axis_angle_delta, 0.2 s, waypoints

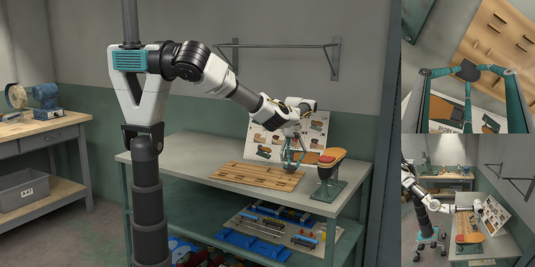R 631 -390 854, 0 0 -100, 1 100 0, 45, tips 0 -26 199, 27 15 199, -26 15 199. Base. Camera -1046 -806 1501, 85 46 -27, 47 -88 -3

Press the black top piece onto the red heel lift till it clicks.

position: -0.3 -0.4 2.5; gripper: 3.0; thumb: 0.0 1.0 -0.2; index: -1.6 -0.8 -0.4; middle: 1.5 -0.8 -0.4
base: 0.0 0.0 0.0
